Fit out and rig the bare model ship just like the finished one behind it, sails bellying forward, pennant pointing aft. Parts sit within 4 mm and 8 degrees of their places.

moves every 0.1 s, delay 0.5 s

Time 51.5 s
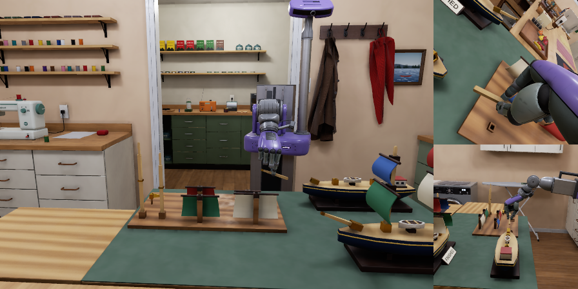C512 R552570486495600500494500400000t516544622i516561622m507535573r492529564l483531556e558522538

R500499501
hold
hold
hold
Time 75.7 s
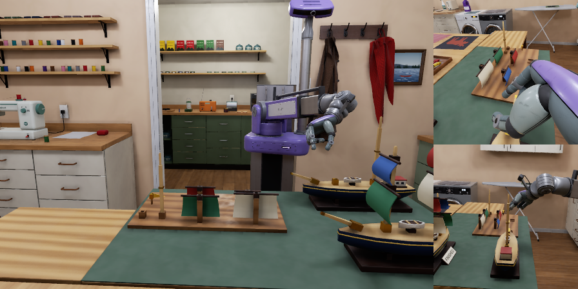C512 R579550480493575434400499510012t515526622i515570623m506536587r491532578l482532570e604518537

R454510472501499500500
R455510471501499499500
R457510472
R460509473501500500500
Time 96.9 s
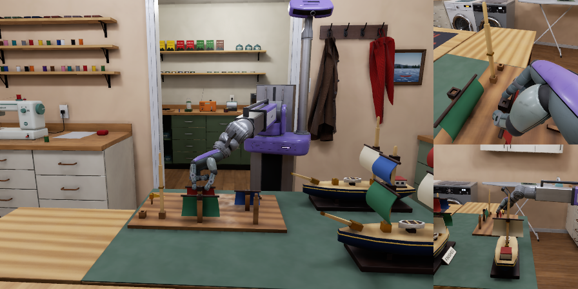C512 R487577467496579438400500507004t515532622i515565623m506536587r491531578l482532570e525539523

Rt501512495m500498496r500499496
Rt502514495i503484496m501498496r500499496l502500496
Rm501498496r500499496l501499496
Rm500499496r500499496l501499496
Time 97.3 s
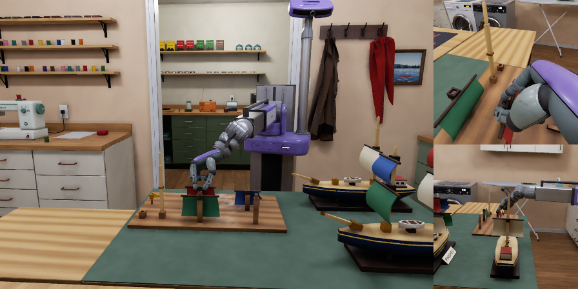C512 R487577467496579438400500507000t515535622i516564622m506536587r491531578l482532570e525539523

Rm500499496r500499496l501499496
Ri501485496m500499496r500499496l501500497
R500498501m500499496r500499496l501500497
R500494501m500499496r500499496
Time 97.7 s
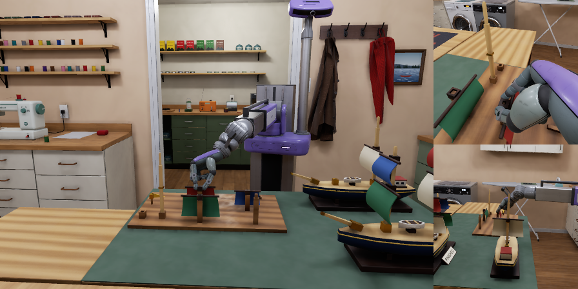C512 R486577467496579438400500507000t515536621i516562622m507534582r491530574l483531565e525539523

R501489501m500499496r500500496l500501498
R503483502
R508479503500498500500m500500497r500500497l500501499
R519477507500494500500
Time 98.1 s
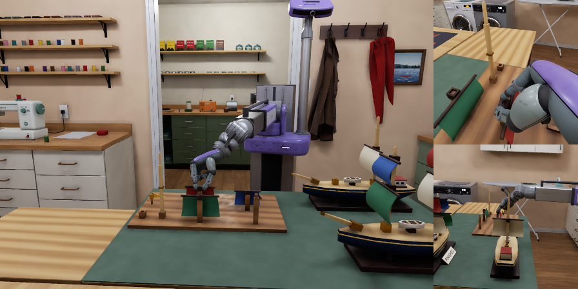C512 R486577467496579438400500507000t515536622i516561622m507532577r492529570l484530560e525539523

R530476511500490501500i502487496m500501498r500500497
R540476513500487501500
R545477514500486500500
R548478515500484500500
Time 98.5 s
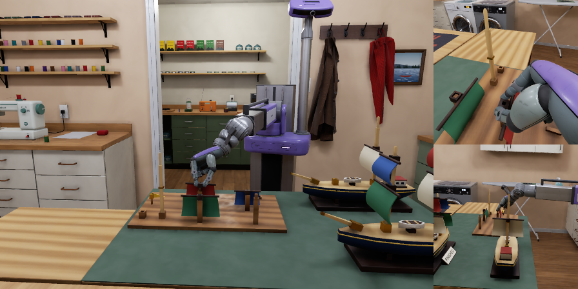C512 R487572467496579438400500506000t515535622i516560622m507531572r492528566l483531557e526534524

R549479514501484500500
R549479513501484500500
R549480512500483500500
R549480512500483500500
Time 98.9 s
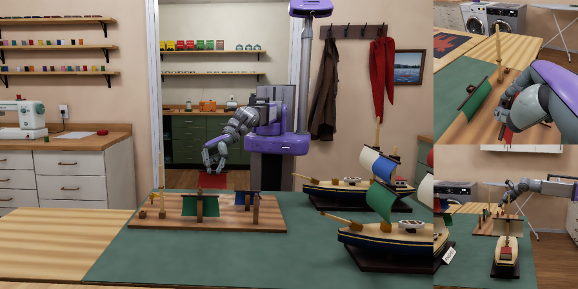C512 R499563471503579439400499494000t515535622i516561622m507532570r492528565l483531556e533528530

R549479511501483500500
R549479509501483500500
R549479508500483500500
R549480507500483500500
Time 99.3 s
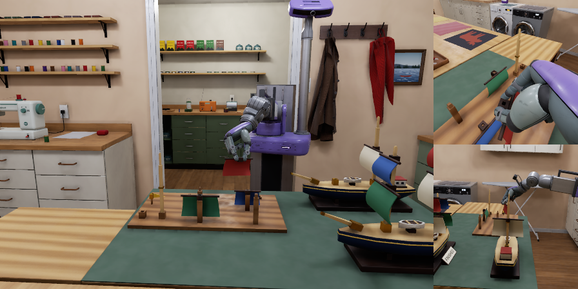C512 R524553477518580442405498468000t515535622i516561622m507532570r492528565l483531556e547519543

R550479506501483500500
R550479505501483499500
R550479504501483499500
R550478503500483500500
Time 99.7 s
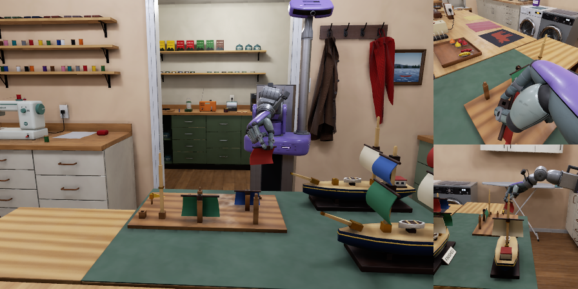C512 R545545480530581449416497446000t515535622i516561622m507532570r492528565l483531556e557512549

R551478502500483500500
R551479501501483500500
R551479499501483500500
R550478498501483500500
